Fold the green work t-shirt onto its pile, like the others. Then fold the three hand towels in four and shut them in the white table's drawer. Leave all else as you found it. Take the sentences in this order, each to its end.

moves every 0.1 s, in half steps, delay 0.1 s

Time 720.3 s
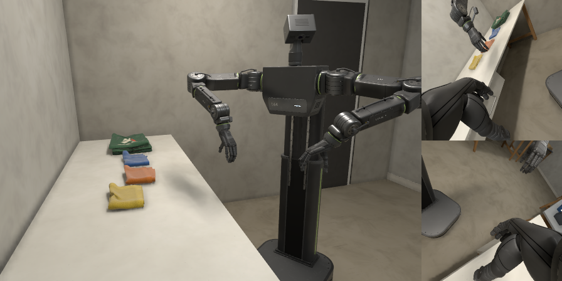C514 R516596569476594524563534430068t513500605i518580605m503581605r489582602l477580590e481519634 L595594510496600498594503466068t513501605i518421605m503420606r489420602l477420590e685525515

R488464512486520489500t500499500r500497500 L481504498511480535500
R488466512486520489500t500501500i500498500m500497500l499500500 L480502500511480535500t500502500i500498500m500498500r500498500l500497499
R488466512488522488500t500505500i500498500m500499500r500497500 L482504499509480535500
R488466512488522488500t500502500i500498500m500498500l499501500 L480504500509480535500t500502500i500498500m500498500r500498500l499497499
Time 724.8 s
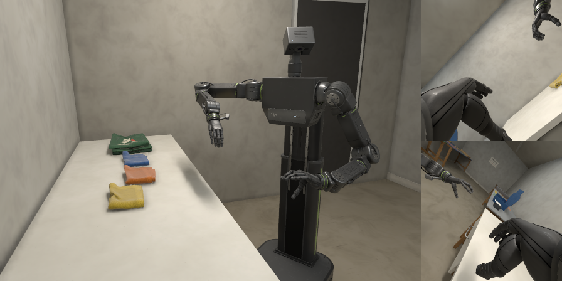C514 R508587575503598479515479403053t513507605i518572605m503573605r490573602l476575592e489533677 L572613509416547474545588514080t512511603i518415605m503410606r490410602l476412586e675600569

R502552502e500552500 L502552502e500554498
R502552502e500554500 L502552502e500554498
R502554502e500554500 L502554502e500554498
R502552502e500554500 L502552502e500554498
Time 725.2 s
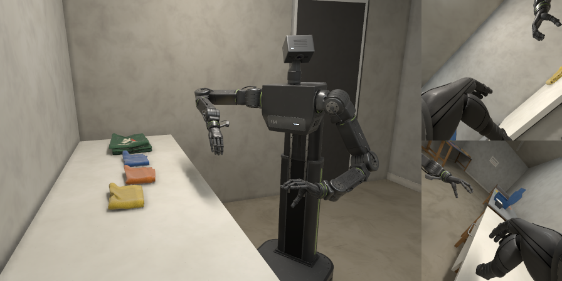C514 R508596575503598479515479403053t513507605i518572605m503573605r490573602l476575592e489542677 L572622509416547474545588514080t512511603i518415605m503410606r490410602l476412586e675609569

R500554500e500554498 L500554500e500554498
R500554500e500554498 L500554500e498554498
R502552502e500554500 L502552500e500554498
R502550502e500554500 L502550502e500554500
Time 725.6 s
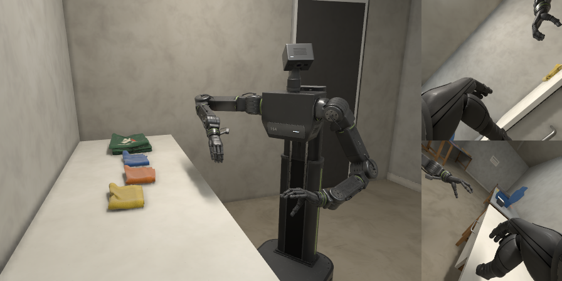C514 R508606575503598479515479403053t513507605i518572605m503573605r490573602l476575592e489551677 L572631509416547474545588514080t512511603i518415605m503410606r490410602l476412586e675618569

R502552502e500554500 L502552502e500554500
R502552502e500554500 L502552502e500554500
R502552502e500554500 L502552500e500554498
R502552500e500554500 L502552500e500554498
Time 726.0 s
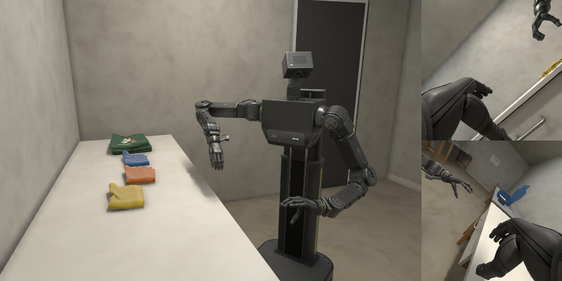C514 R508614575503598479515479403053t513507605i518572605m503573605r490573602l476575592e489560677 L572640509416547474545588514080t512511603i518415605m503410606r490410602l476412586e675627569

R502552500e500554498 L502552500e500554498
R502550500e500554500 L500550502e500554498
R502544502e500552502 L500544502e503552495
R502534502e500546502 L500534502e507544495
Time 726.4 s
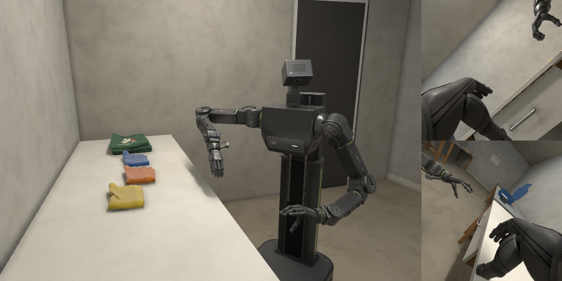C514 R508623575503598479515479403053t513507605i518572605m503573605r490573602l476575592e489569677 L572649509416547474545588514080t512511603i518415605m503410606r490410602l476412586e675635569

R502520502e500530502 L502522502e505528495
hold
hold
hold
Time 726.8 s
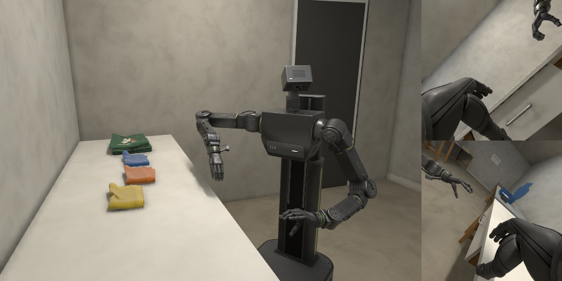C514 R508627575503598479515479403053t513507605i518572605m503573605r490573602l476575592e489574678 L572652509416547474545588514080t512511603i518415605m503410606r490410602l476412586e676641568

hold
Li500496499
Lt515491502i500491496m500497499r500499500
Lt539469498i501482492m500487497r499494498l499498499
Lt550444484i503473483m500473490r498483492l497495497
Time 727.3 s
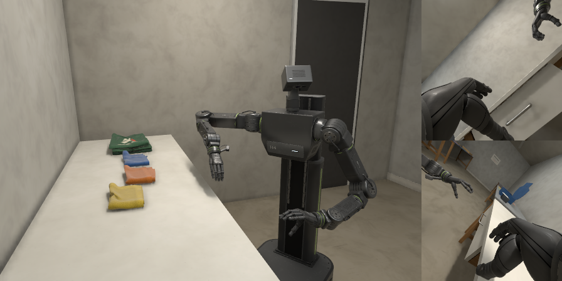C514 R508627575503598479515479403053t513507605i518572605m503573605r490573602l476575592e489574678 L572652509416547474545588514080t515510604i518412605m503410605r490410602l476412586e676641568

Lt534427467i504475482m501472488r497478488l493489492
Lt501429461i504479482m501475484r497477484l492489490
Li502489489m501487490r498488491l493488488
Lt482476486i501496495r498491492l496496495
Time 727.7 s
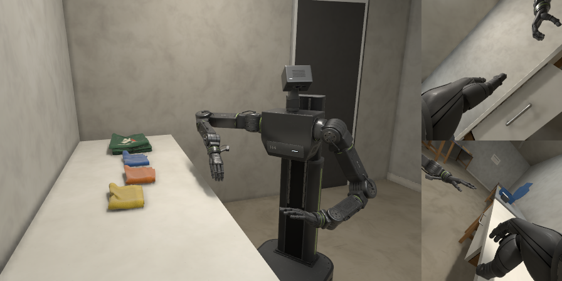C514 R508627575503598479515479403053t513507605i518572605m503573605r490573602l476575592e489574678 L572652509416547474545588514035t563427569i522383586m504376591r486385588l470403579e676641568

Lt490493497i500506504m500502501r499497497l498498497
Lt498499500i498525512m500518510r500506504l500502501
Lt502503503i498540506m500539512r502528512l502513507
Lt502503503i498542497m500546503r503544508l505529506
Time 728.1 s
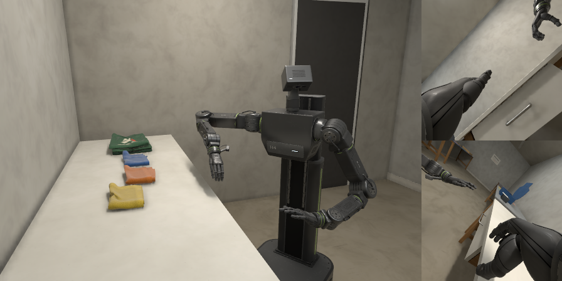C514 R508627575503598479515479403053t513507605i518572605m503573605r490573602l476575592e489574678 L572652509416547474545588514011t550414563i521397596m504384595r486385587l468402577e676641568

Lt502503502m500537496r503543499l505537499
Lt503503501m500519494r502526495
Lt503503502i500503498m500507497l501512495
Lr500504498l501504498
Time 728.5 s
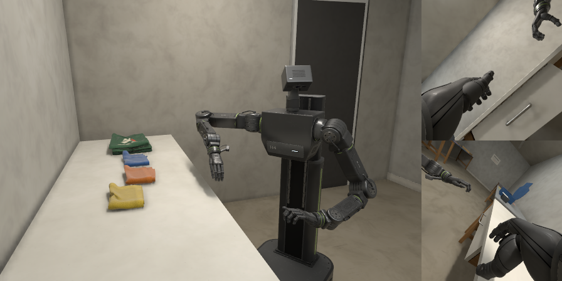C514 R508627575503598479515479403053t513507605i518572605m503573605r490573602l476575592e489574678 L572652509416547474545588514000t552417565i520431589m504427595r489430591l473438580e676641568

L500500500m500501499l500503498
L493502497500502502500
L485506495500504502500l500501499
L472512491500508500500e467516486
L459518488500510500500e457518476
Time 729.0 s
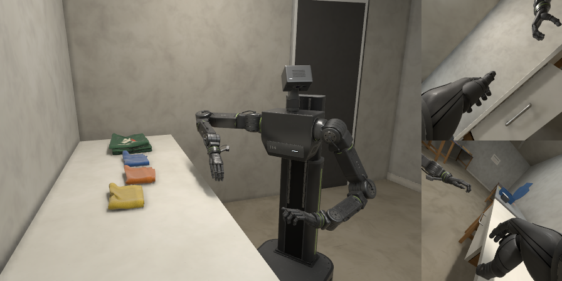C514 R508627575503598479515479403053t513507605i518572605m503573605r490573602l476575592e489574678 L571653509415547475545588513000t554420567i520432588m504429593r489434589l473443576e675642568

L446524486500514500500
L437528482500516500500
L431530479500516500500
L426532478500516500500
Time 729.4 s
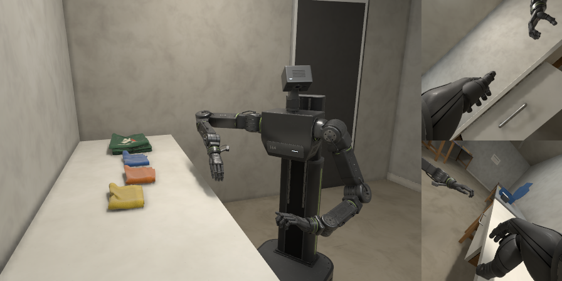C514 R508627575503598479515479403053t513507605i518572605m503573605r490573602l476575592e489575678 L563657506414547481546588510000t554420567i520432588m504429593r489434589l473442576e666645563

L424530478500518500500
L424528478500518500500
L422526478500514500500e417496449
L423526480e414494457
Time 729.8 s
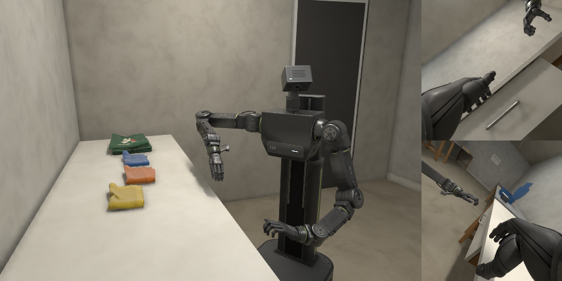C514 R508627575503598479515479403053t513507605i518572605m503573605r490573602l476575592e489575678 L550662503412546490546589505000t554420567i520432588m504429593r489434589l473442576e653646554

L423524480e414492466
L425522480
L431518483
L440512485
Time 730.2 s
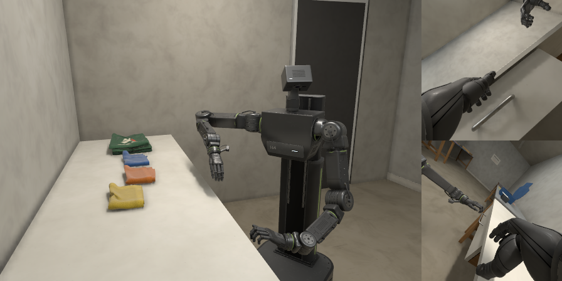C514 R508627575503598479515479403053t513507605i518572605m503573605r490573602l476575592e489574678 L537666500412546493546589504000t554420567i520432588m504429593r489434589l473442576e638645548

L453506489
L466504492
L481500496
hold
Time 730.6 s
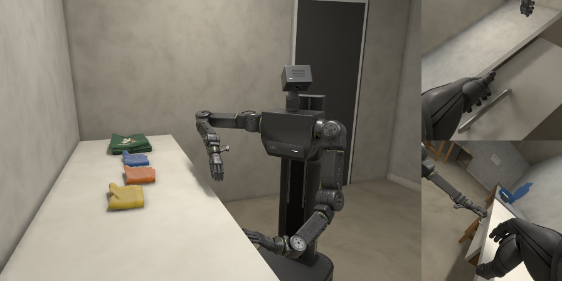C514 R508627575503598479515479403053t513507605i518572605m503573605r490573602l476575592e489574678 L528668497412546493546589504000t554420567i520432588m504429593r489434589l473442576e628643546

hold
hold
L502500500
L500504500
L498508498
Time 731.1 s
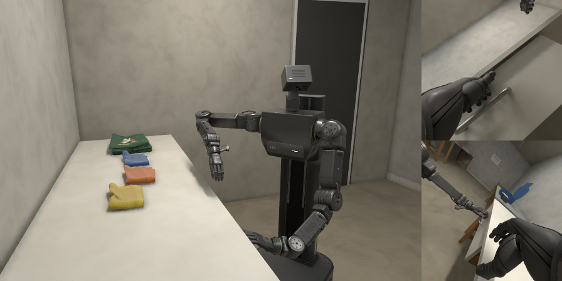C514 R508627575503598479515479403053t513507605i518572605m503573605r490573602l476575592e489574678 L526668497412547493547588504000t554420567i520432588m504429593r489434589l473442576e627643545

L498510498
L498512498
L500512500
L500514500
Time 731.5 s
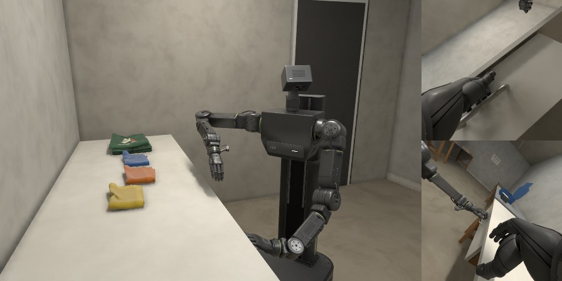C514 R508627575503598479515479403053t513507605i518572605m503573605r490573602l476575592e489574678 L526670497412547493546588504000t554420567i520432588m504429593r489434589l473442576e625642545

L500514500
L500514500
L500514500
L500514500m500500501
